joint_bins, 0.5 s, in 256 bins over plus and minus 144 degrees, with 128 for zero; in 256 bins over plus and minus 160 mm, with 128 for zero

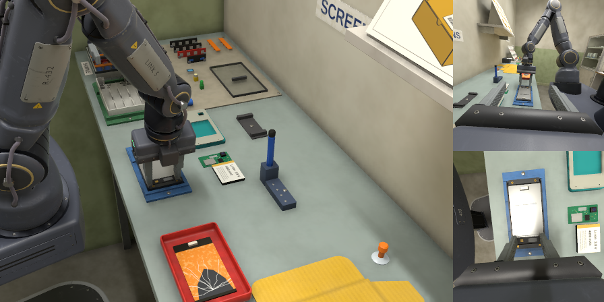R joints 21 16 17 134 -20 29 -66, 321 -187 30, 5 25 -97, 98 -21 0, 48. L joints 20 37 2 110 53 89 -148, 371 100 164, -20 -98 0, -98 20 0, 94. Torso joints 499. Base. Camera -14 -908 640, 46 68 -58, 83 -55 1

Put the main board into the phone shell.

119 133 127 117 122 137 138 64 128 128 128 128 128 128 128 217 128 128 128 128
